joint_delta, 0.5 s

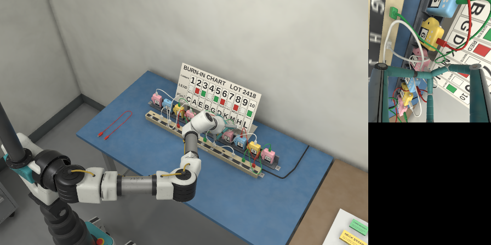R joints 83 57 -97 90 45 -49 64, 800 -414 881, 66 -12 -74, 73 -11 67, 0, tips 0 0 163, 7 6 167, -7 5 166. Torso joints 317. Base. Camera -272 -955 2300, 52 40 -75, 57 -82 -4

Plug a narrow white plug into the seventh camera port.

R516502485506508497502514t500486505i505501501m495502501 B500500500
